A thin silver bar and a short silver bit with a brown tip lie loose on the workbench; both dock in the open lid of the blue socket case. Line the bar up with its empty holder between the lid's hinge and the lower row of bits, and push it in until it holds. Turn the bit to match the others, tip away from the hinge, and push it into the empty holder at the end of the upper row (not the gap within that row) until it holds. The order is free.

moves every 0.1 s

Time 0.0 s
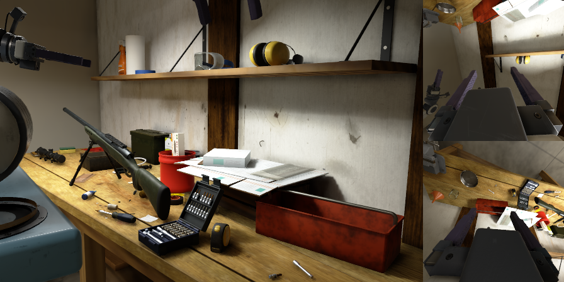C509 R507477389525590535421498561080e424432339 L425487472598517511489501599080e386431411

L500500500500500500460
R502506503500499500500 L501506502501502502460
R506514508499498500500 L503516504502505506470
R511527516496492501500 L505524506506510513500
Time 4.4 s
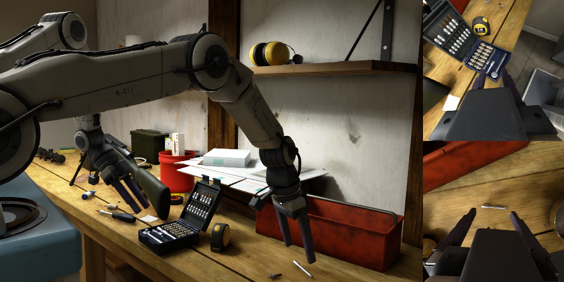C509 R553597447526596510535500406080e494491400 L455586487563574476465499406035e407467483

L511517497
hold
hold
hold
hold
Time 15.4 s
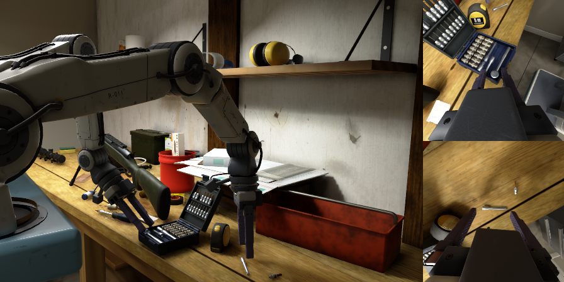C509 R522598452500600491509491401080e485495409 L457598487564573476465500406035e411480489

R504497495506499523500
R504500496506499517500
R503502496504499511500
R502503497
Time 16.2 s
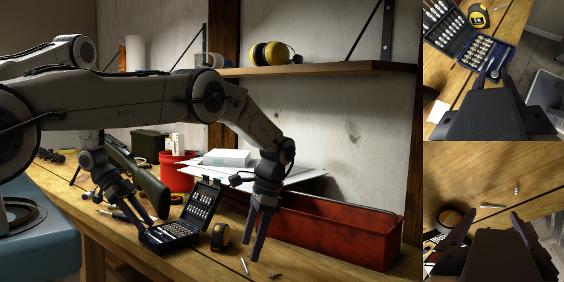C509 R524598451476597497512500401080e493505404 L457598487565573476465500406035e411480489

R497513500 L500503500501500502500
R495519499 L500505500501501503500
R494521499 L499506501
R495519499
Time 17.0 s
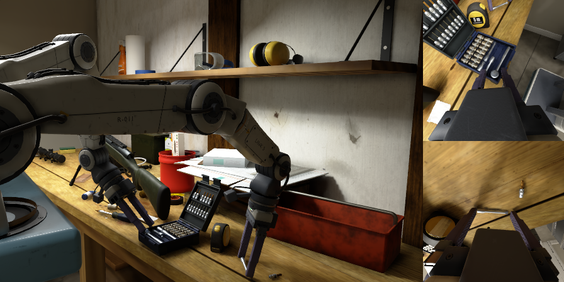C509 R521607450476597497511500401080e493510405 L457598487564573476465500407035e411479489

L500509500
R500501500
hold
hold
hold
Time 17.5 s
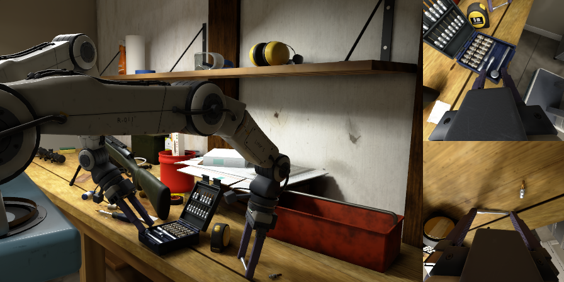C509 R521607450476597497511500401080e493510405 L457598487564573476465500407035e411480489

R501500501500501500460 L499510500
R501500501500501500460 L499511500
R501500501500500500460
R500501500500500500490 L500511500501500503500
R500501500500500500490
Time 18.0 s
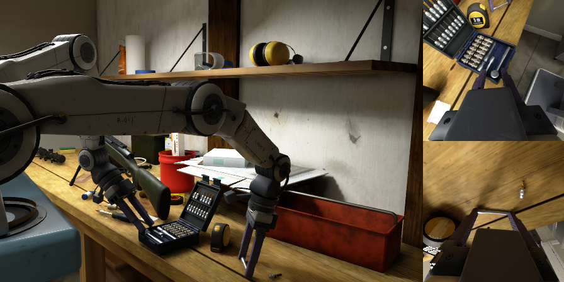C509 R521607450476597497511500401071e493510405 L457598487564573476464500407035e411480489

R500500500500500500490
hold
hold
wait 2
R497488500
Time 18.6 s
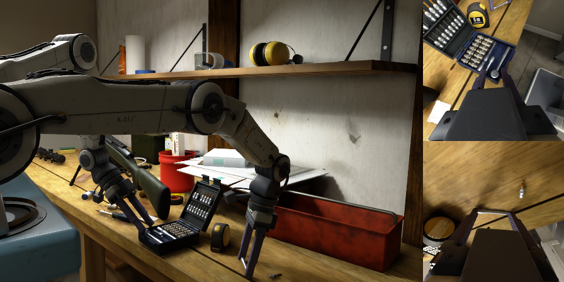C509 R521607450476597497511500401071e493510405 L457598487564573476464500407035e411480489

R494475500502500500500
R488462502507500499500
R482455504513500497500
R476453507519499494500
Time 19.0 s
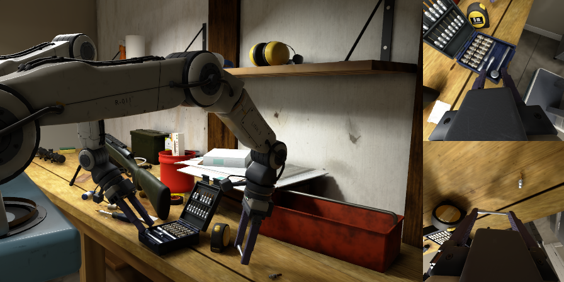C509 R518598451477597503511506401071e491495404 L457598487564573476464500407035e411480489

R469454513522498488500
R464459517523496482500
R461466522520494476500
R461475524517492472500
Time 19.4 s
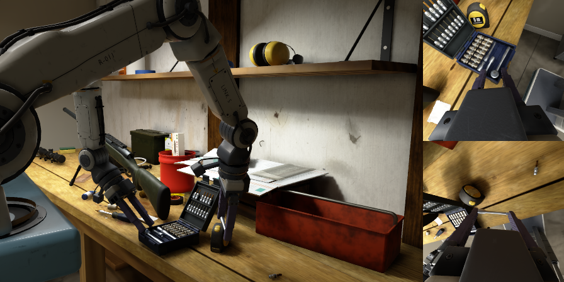C509 R507584456493596528518528406071e480469399 L457598487564573476464500407035e411480489

R464483526513491470500
R466490528509490468500 L499511501
R469495529506489467500
R471499531504489466500
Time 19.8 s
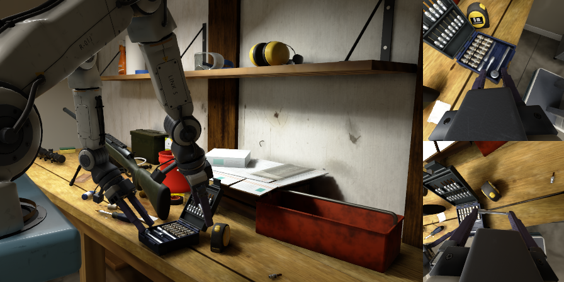C509 R495579465521589541539531413071e465461402 L457598487564573476464500407035e411480489

R473503532502490466500
R476507534501491466500 L500511500
R478511536500493465500
R481515538501495465500
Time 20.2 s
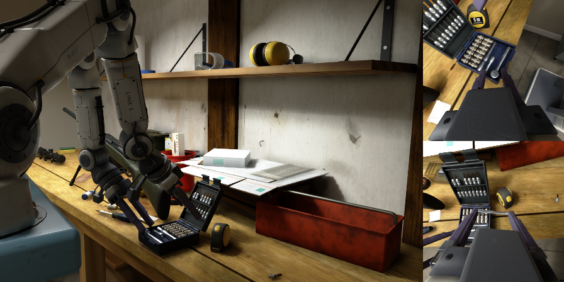C509 R487581475548575546556514419071e450468412 L457598487564573476464500407035e411480489

R486519540504499467500
R492523539506501472500
R498525536507502482500
R503524531505502491500
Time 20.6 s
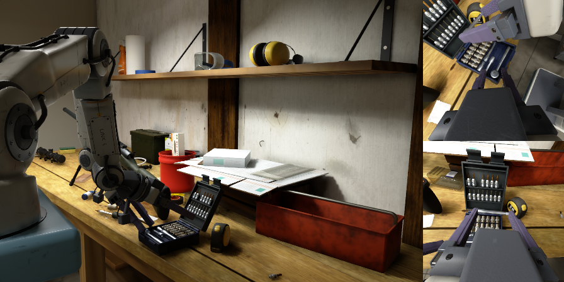C509 R483588488569553549559499419071e439488423 L457598487564573476464500407035e411480489

R507520525
R508515518
hold
hold
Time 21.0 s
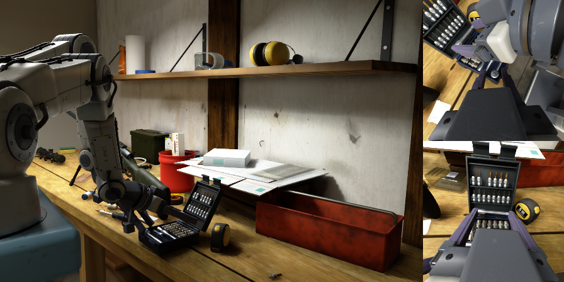C509 R485593494571550550558499418071e439498425 L457598487564573476464500407035e411480489

hold
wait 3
R501501501
R501502502
hold
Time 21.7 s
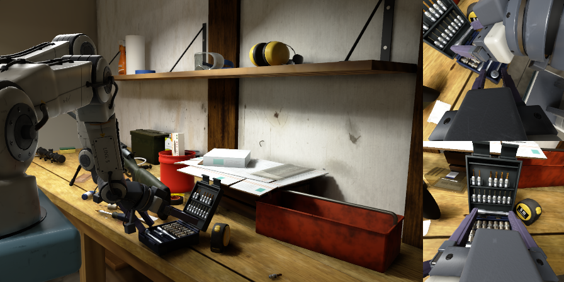C509 R485593495570550550558500418071e439498425 L457598487564573476464500407035e411480489

hold
hold
R504503503500499500500
R507506506
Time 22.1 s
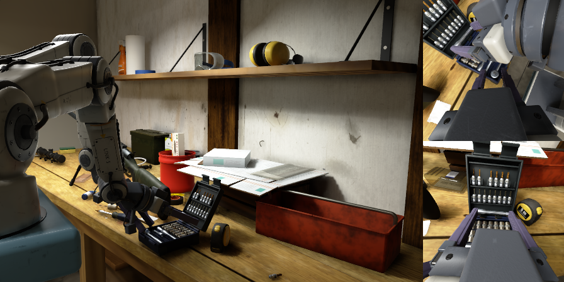C509 R486594495570550550558500419071e440499426 L457598487564573476464500407035e411480489

R510508507
R509507508
R508507506500499500500
R507505505
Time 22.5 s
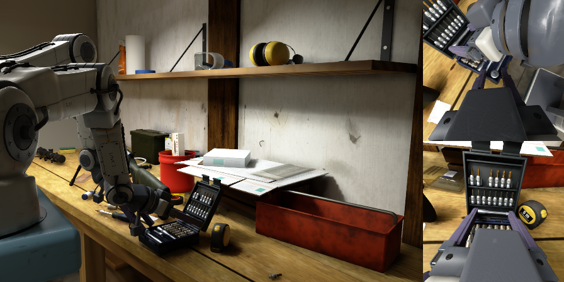C509 R489596497570550551559500419071e442502426 L457598487564573476464500407035e411480489

R506505505
R505504505
R504505504
R504504503
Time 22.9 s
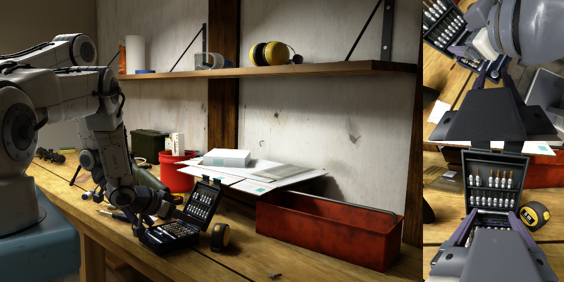C509 R490597498570550551559500420071e443503426 L457598487564573476464500407035e411480489

R505505503
R505505504
L499511500
R505505503
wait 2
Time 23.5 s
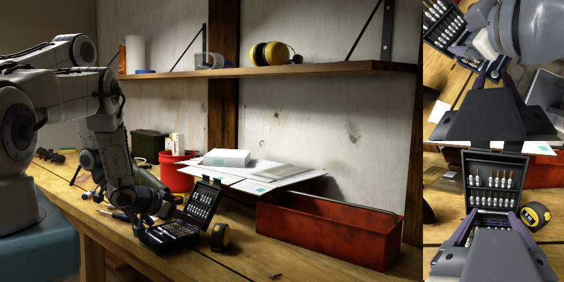C509 R490597499570550552560500420071e443504426 L458598487564573476465500406035e411480489

R506505503
R506506503
R507506504
hold
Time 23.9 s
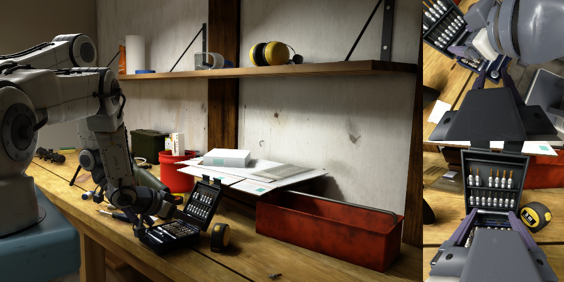C509 R490597499569550552560501420071e443504426 L458598487564573476465500406035e411480489

hold
hold
R507507503
hold
hold
R507507503
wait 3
R503503500
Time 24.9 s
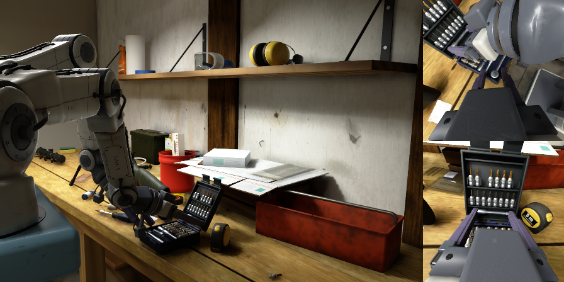C509 R490597499569550552560501420071e443504426 L458598487564573477465501406035e412480489

R499499498499501500500
R496496496
R492494494
R488490493
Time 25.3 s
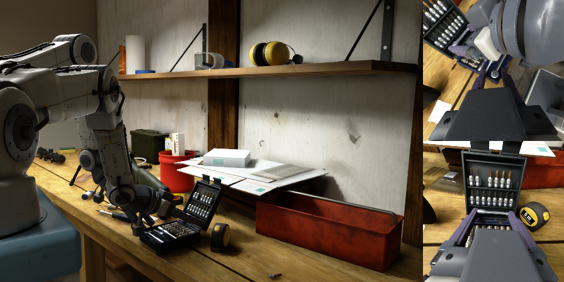C509 R489596498570550551559500420071e442502426 L458598487564573477465500406035e411480489

R487489490
R487484484499499500500
R489479476497497502500
R496472465493494506500
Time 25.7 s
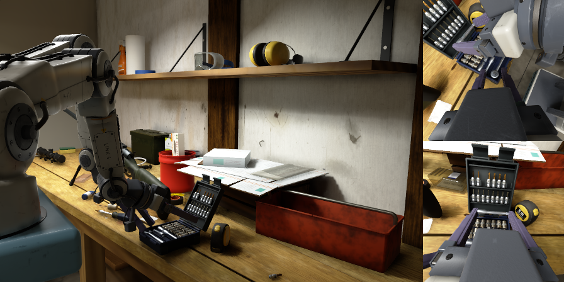C509 R485590492568551552561500421071e440495425 L458598487564573477465500406035e411480489

R507467454490492511500
R522469447489492515500
R536474445490493517500
R548483448491495519500
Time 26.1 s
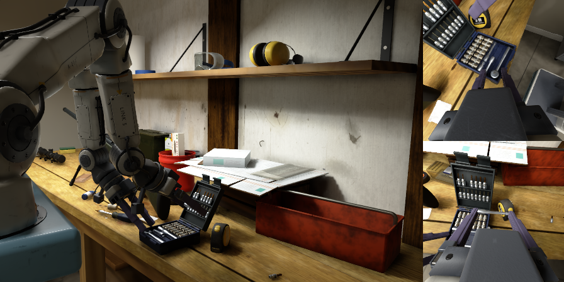C509 R492580476554566551568501427071e449473416 L458598487564573477465500406035e411480489

R556491452491496519500
R562501458491497517500
R565508464491497515500
R567517472490497512500
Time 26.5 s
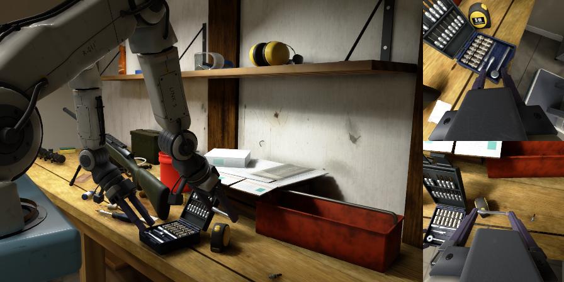C509 R511580464538580546570507429071e467465404 L458598487564573477465500406035e411480489

R566525479489496509500
R565534487488495506500
R562543495488494503500
R556550504491495500500
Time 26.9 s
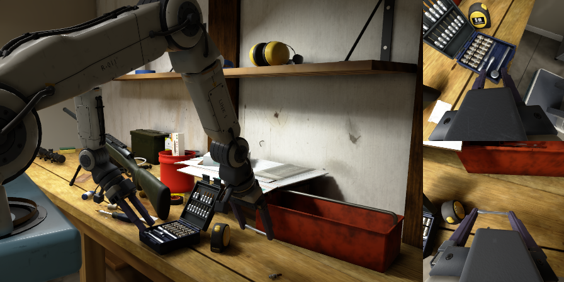C509 R532591460530588537574504432071e483475401 L458598487564573477465500406035e411480489

R549555510495497498500
R534546510
R519533506
R507519504
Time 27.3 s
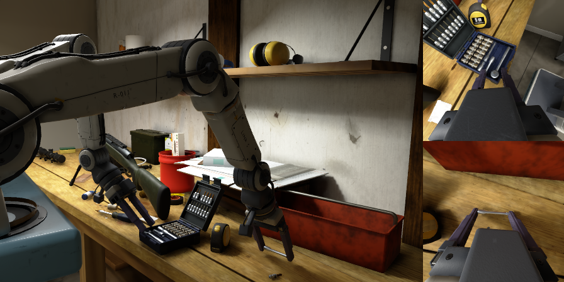C509 R543605462531589535575500434071e490493404 L458598487564573477465500406035e411480489

R501511502
hold
R500503501
hold
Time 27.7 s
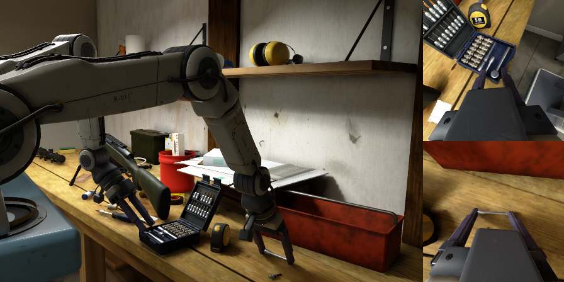C509 R543607463531588535575500434071e491496404 L458598487564573477465500406035e411480489

hold
R500502501500500500510
hold
R500501501
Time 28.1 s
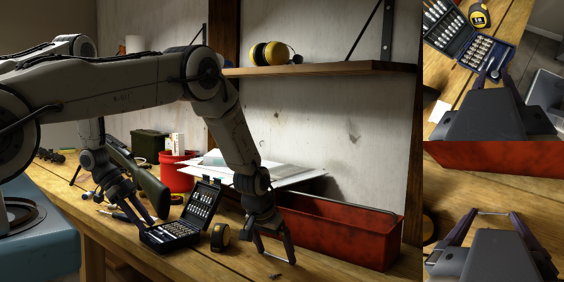C509 R543607463531588535575500434080e491496404 L458598487564573477465500406035e411480489

hold
R500499501
R500496501
R500492501499500501500
R500488501494500505500
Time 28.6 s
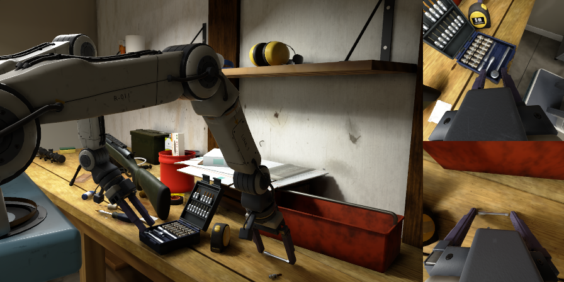C509 R543606463531588535575500434080e491495404 L458598487564573477465500406035e411480489

R500487501488500510500
R500489501489500510500
R500494500492500507500
hold
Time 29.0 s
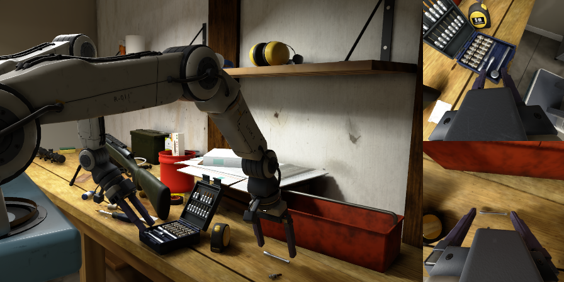C509 R543602463523594525575500434080e491496405 L458598487564573477465500406035e411480489

hold
hold
hold
R495501507499501501460
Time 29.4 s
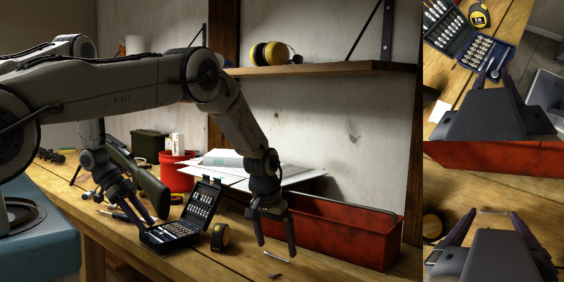C509 R543602463522595524575500434080e491496405 L458598487564573477465500406035e411480489

R491502512498501503460
R490506512498501503460
R494511507498501502460
R498513503
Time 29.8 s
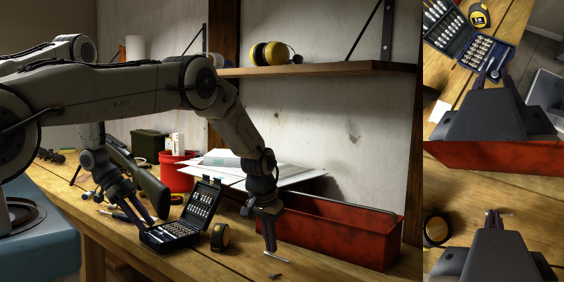C509 R540604466519596522574500433000e489499407 L458598487564573477465500406035e411480489

R500511502
R499507500
R497506497
R495506495
